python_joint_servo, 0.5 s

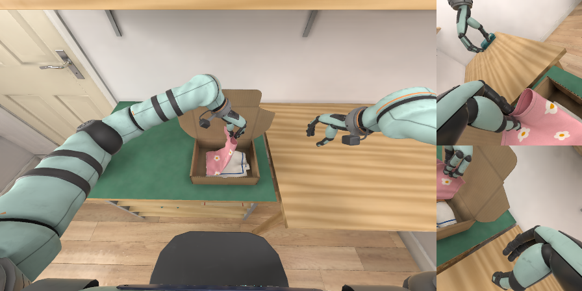R joints 37 96 -27 131 91 -67 60, 429 -299 240, 0 0 -100, 97 26 0, 28, tips 12 19 104, 18 60 105, 4 59 105. L joints 75 29 -55 88 110 -81 0, 472 -53 192, -1 2 -100, 0 100 2, 0, tips 10 -32 106, 18 -38 104, 6 -42 107. Torso joints 255. Base. Camera 131 0 593, 60 1 -80, 2 -100 0
right.servo_j([0.650, 1.668, -0.476, 2.285, 1.597, -1.168, 1.040])
right.gripper.move(0.028)
right.move_thumb(0.012, 0.019, 0.104)
right.move_index(0.018, 0.060, 0.105)
right.move_middle(0.004, 0.059, 0.105)
left.servo_j([1.303, 0.508, -0.954, 1.537, 1.914, -1.420, -0.007])
left.gripper.move(0.000)
left.move_thumb(0.010, -0.032, 0.106)
left.move_index(0.018, -0.038, 0.104)
left.move_middle(0.006, -0.042, 0.107)
torso.move(0.255)
base.move(0.000, 0.000, 0.000)

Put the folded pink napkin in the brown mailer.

right.servo_j([0.651, 1.667, -0.476, 2.285, 1.597, -1.169, 1.041])
right.gripper.move(0.029)
right.move_middle(0.004, 0.060, 0.105)
left.servo_j([1.122, 0.361, -0.942, 1.417, 1.729, -1.203, -0.230])
left.move_thumb(0.015, -0.060, 0.094)
left.move_index(0.016, -0.024, 0.097)
left.move_middle(0.004, -0.032, 0.101)
